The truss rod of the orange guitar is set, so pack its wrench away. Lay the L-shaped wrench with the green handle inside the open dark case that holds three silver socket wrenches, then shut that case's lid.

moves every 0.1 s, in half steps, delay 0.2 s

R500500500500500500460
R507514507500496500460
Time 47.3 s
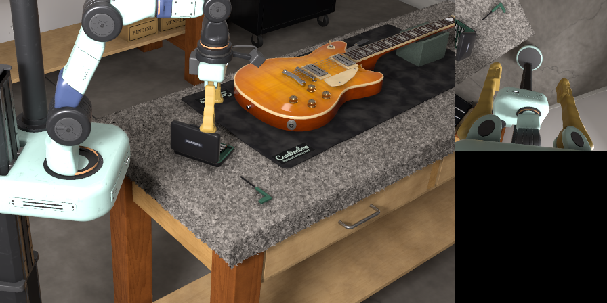C534 R496698568500600500488500401100e446645563

R520534520501492499460
R535558536503484497500
R548576548504476493500
R553586555506468490460
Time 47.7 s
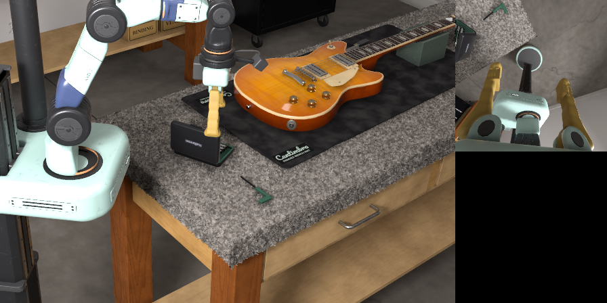C534 R499703571500600500493500400100e447645564

R554590556506462490460
R554592556506458487473
R556592558505458486500
R556590558505458486500
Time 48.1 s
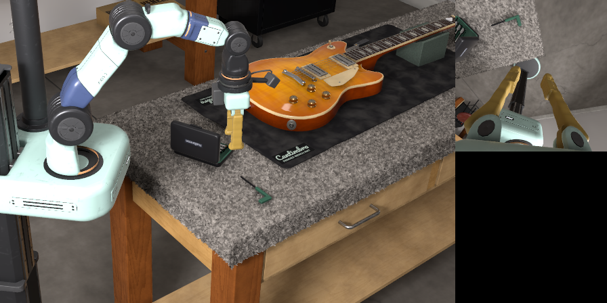C534 R510722583505600504518503402028e457651568

R556590558505458486500
R553592552505462486500
R547594547503468487500
R538586539502474489500
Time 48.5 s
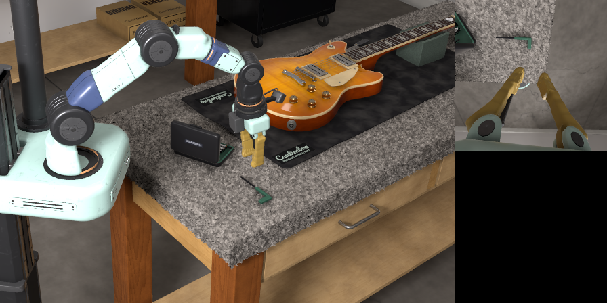C534 R521742595511599509547503412027e469662574

R526574525502482491500
R515556513502490494500
R506538505
R503520503
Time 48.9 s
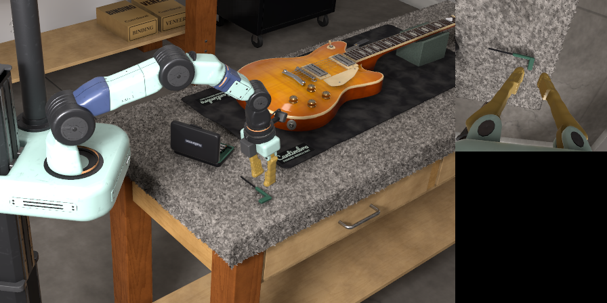C534 R528759602515598512561501421027e476677579

hold
hold
R501504499
R501522499
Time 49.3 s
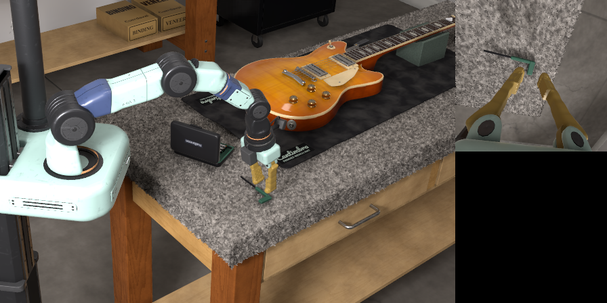C534 R528763603516598513562500421027e477681579

R499540499
R500544500
R500538500
R500528500
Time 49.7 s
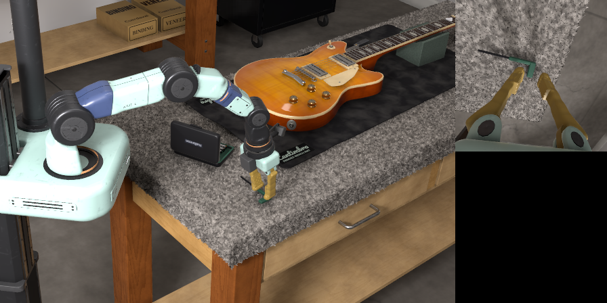C534 R528769602516598513562501421027e478684580

R500516500
R500508500
hold
hold
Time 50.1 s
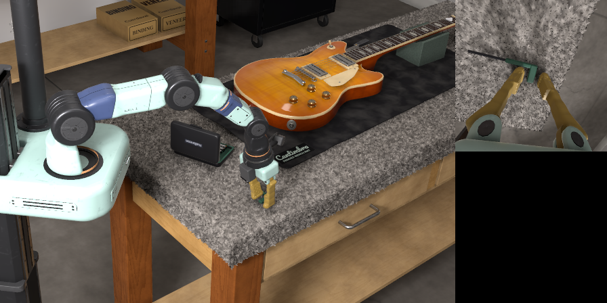C534 R528774602516598513562500421027e479689580

R501502499500500500482
hold
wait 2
R500502500
hold
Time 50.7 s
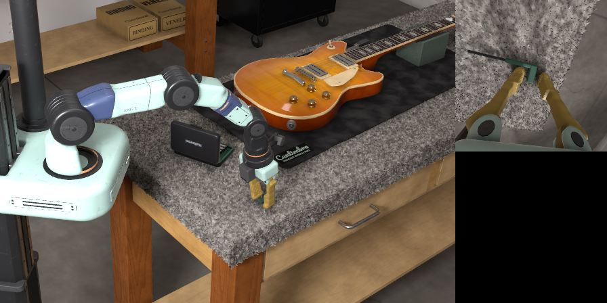C534 R528774602516598513562500421023e479689580

R500496500
R499478501500500500497
R498456506500498500497
R493440523497494500497
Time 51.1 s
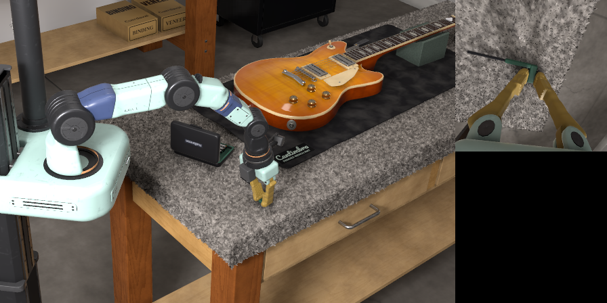C534 R529774602516598513562500421012e479689580

R490434545494490500504
R483446573494482500500
R476464596493476502500
R470480599492474500500
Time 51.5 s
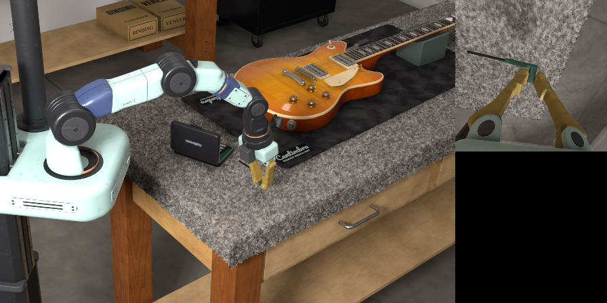C534 R527763607516598511565498424012e476682583

R467488591494474498500
R455490583496474499500
R435488576495474503500
R423490563493478505500
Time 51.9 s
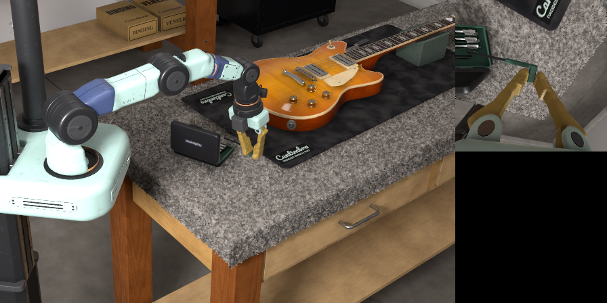C534 R521757627515599508577493437012e472689593

R426496547492482506500
R442504529495488506500
R465514515
R485514505500498503500
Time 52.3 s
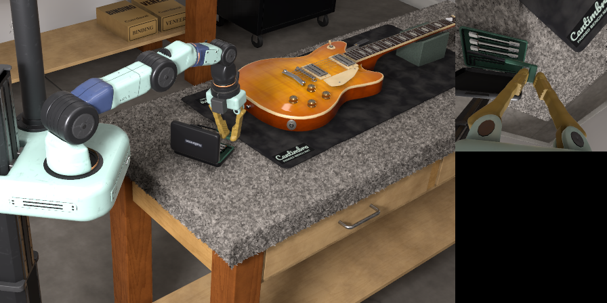C534 R507755641512599504587492451012e465691601

R494508500
hold
hold
R494514492
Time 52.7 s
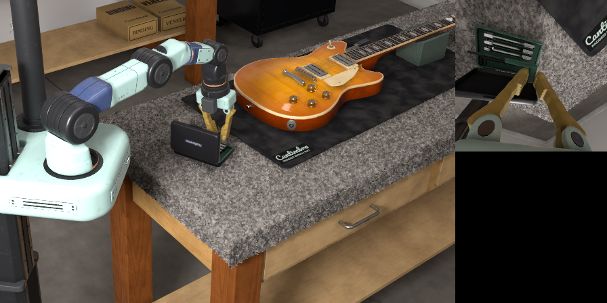C534 R502757643510599503588493453012e463690603

R486532485499500501500
R491544489
R499548499499500501500
R500540503
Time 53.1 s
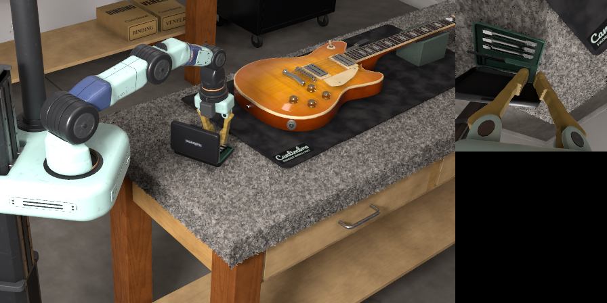C534 R501761642509599503588493453012e463688602

R500530503
R501516501
R500508500
R501504501
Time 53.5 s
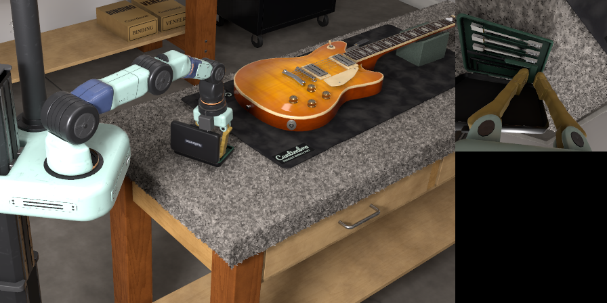C534 R500769642509600502588493453012e464695603

hold
hold
hold
R500502500500500500510
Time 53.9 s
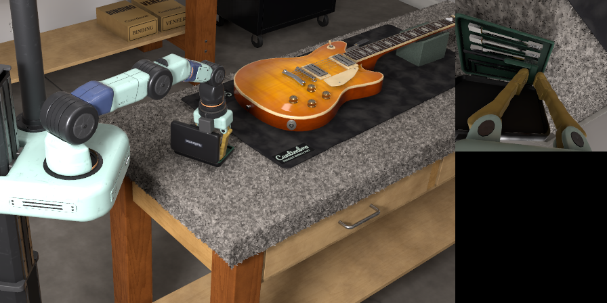C534 R500770642509600503588494453012e464697603

hold
hold
hold
hold
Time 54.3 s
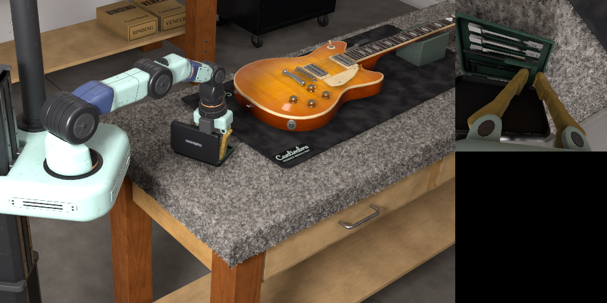C534 R500770642508600503588494453012e464697603

hold
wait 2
R501476501
R503450505
R503426505
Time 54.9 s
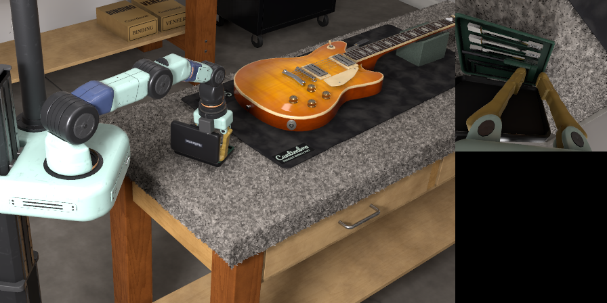C534 R500770642509600503588494453022e464697603

R500414503504500501500
R493422493509500502500
R485438484511500502500
R477456474514500502500
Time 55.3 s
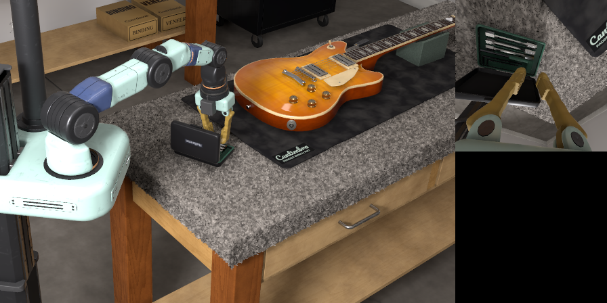C534 R501756643509600504588494453022e463688602

R470476465517498502500
R462490458519498503500
R458500454519500503500
R453514453519500503500
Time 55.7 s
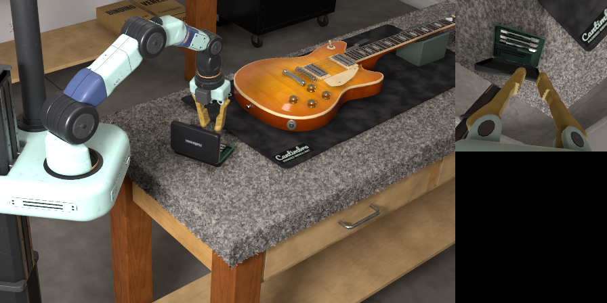C534 R497746638508598515589500453022e460668595

R460530464516500503500
R475542489510498504500
R495542514506498502500
R511526539
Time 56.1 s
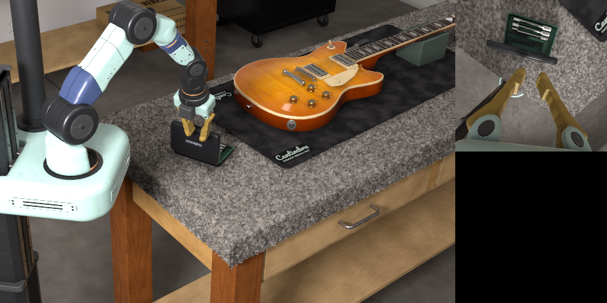C534 R488749630507595530589508454022e457658587

R517510553
R517502553
R517500553
R519506551
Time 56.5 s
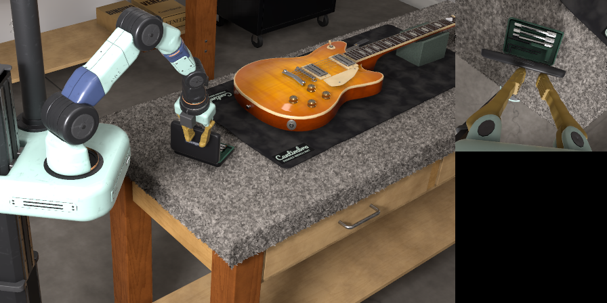C534 R489755637505595532589510455022e459664592

R520514550
R521520548
R518524543
R515526535
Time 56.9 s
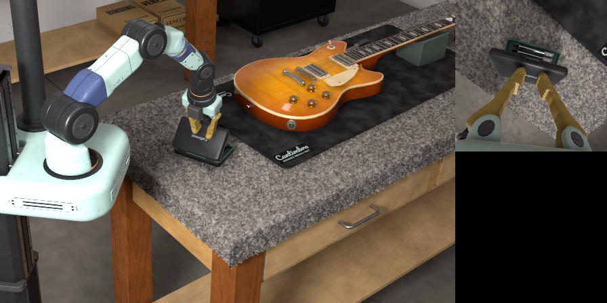C534 R493756647505595532589510455022e461672598

R514524526
R511520521
R508516515
R506514511
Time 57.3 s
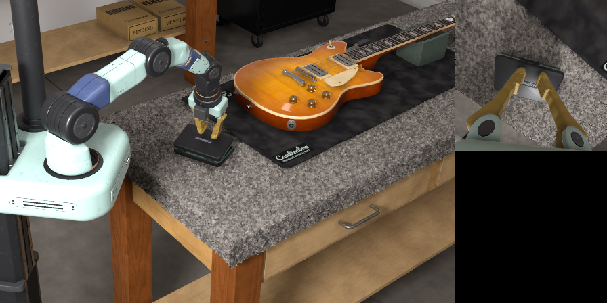C534 R496762655505595532589510455022e463684602

R506512508
R503512505
R503508503
R501504501
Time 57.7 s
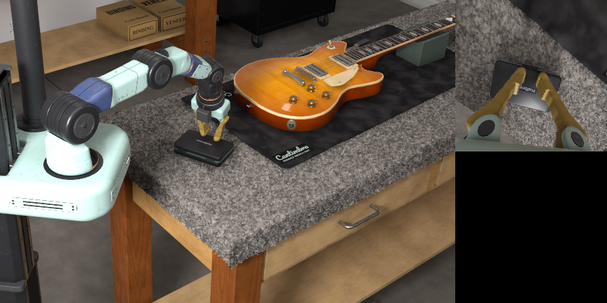C534 R498765658505595532589510455022e464692603

hold
hold
R500484500500500500540
R499460499500500500540
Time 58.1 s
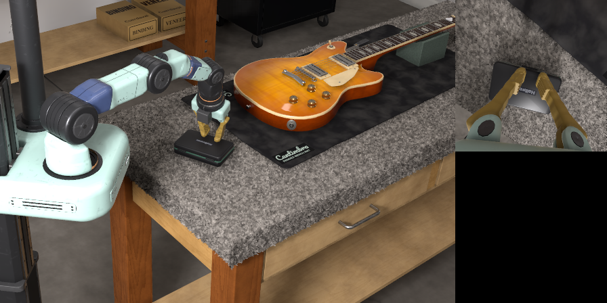C534 R498766658505595532589510455022e464693603

R494432489500500500540
R485414478500500500540
R478412470499500501540
R477424469499500501540
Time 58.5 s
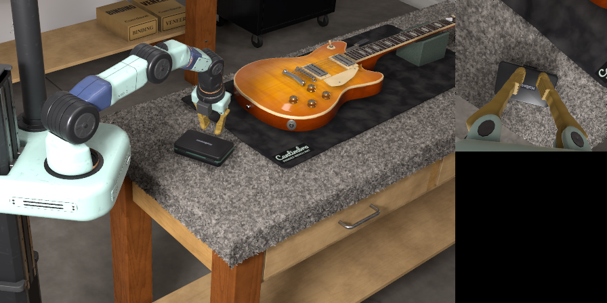C534 R498758658506595532589510455030e463685602

R481442473499500501530
R486460480
R491480489
R496494496
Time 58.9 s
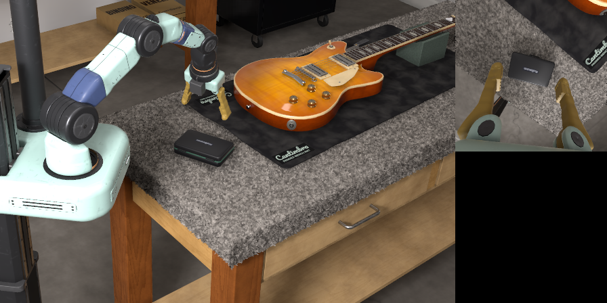C534 R493741652506594532589510455100e459668597

hold
hold
hold
hold
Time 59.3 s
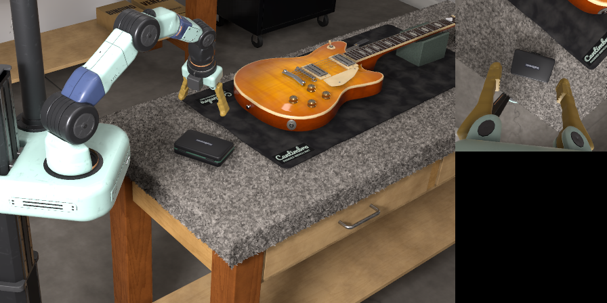C534 R492739651505595532589510455100e458665596

hold
hold
hold
hold
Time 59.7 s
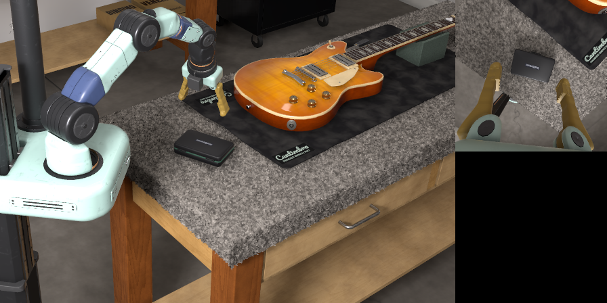C534 R492739651505595532589510455100e458666596

hold
hold
hold
hold
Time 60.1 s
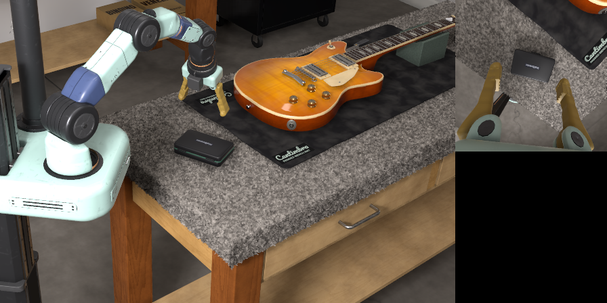C534 R492739651505595532589510455100e458666596

done
